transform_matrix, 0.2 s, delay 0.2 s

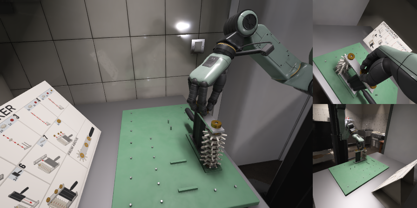R 481 70 189, 0 0 -100, 87 49 0, 14, tips 19 39 148, 30 72 150, 7 74 150, -13 52 67. Base. Camera 631 481 422, 2 -89 -46, -100 0 -4
matrix: -0.490 0.872 -0.003 0.481 0.872 0.490 0.003 0.070 0.004 -0.001 -1.000 0.189; gripper: 0.014; thumb: 0.019 0.039 0.148; index: 0.030 0.072 0.150; middle: 0.007 0.074 0.150; ring: -0.013 0.052 0.067
base: 0.000 0.000 0.000

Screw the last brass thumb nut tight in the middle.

matrix: -0.322 0.947 -0.004 0.481 0.947 0.322 -0.002 0.069 -0.001 -0.004 -1.000 0.189; gripper: 0.000; thumb: 0.025 0.075 0.132; index: 0.027 0.054 0.143; middle: 0.007 0.055 0.141; ring: -0.013 0.051 0.067
